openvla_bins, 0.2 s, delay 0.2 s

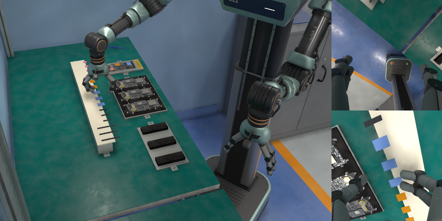R -287 -86 1616, -3 79 61, -100 0 -6, 59, tips 0 -45 144, 12 31 132, -12 31 132. L 255 147 1132, -4 79 61, -83 -37 43, 126, tips 0 75 145, 12 -74 147, -12 -74 147. Base. Camera 1004, 4 -79 -61

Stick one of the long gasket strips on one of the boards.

136 146 106 129 90 98 55 128 133 126 128 122 129 128 122 129 128 128 128 128 128 128 255 128 128 128 128 128 128 128 128 128 128 128 128
